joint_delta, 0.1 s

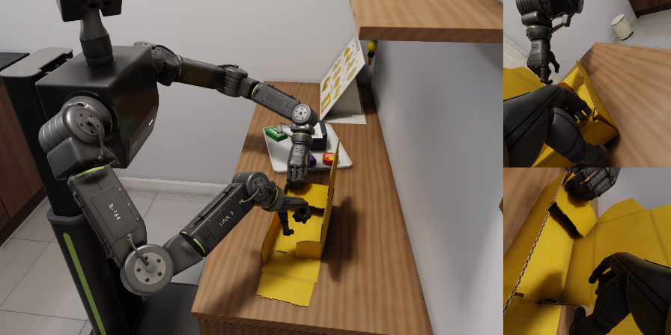R joints 35 33 -53 110 21 -65 -2, 536 -89 92, 39 -26 -88, 60 80 4, 24, tips 13 13 92, 13 63 92, 5 37 59, -8 34 51, -18 33 48. L joints 58 42 -72 80 109 -65 -74, 511 141 74, 0 -10 -99, 12 99 -10, 48, tips 13 -8 104, 18 -70 106, 4 -67 105, -10 -71 102, -23 -73 92. Torso joints 753. Base. Camera 526 -858 801, -12 82 -56, 99 13 -2

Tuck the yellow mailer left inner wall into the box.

R508499537512569567494505t499498499i500504500m500500504r500499503l500500501 L500498496496495500501501t500499500i500500500m500501501r500500500l500500500 B500500500
